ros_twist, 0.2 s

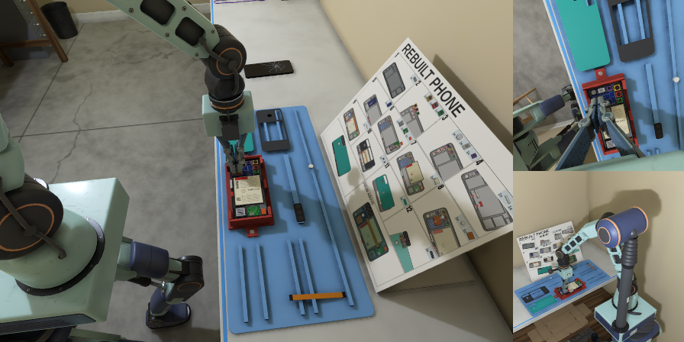R 354 195 46, 1 1 -100, 100 0 1, 0. Camera 369 -263 578, 4 63 -78, 99 -11 -3

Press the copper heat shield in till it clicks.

twist: {linear: {x: 0.001, y: 0.000, z: -0.026}, angular: {x: 0.00, y: 0.00, z: 0.00}}
gripper: {position: 0.000}
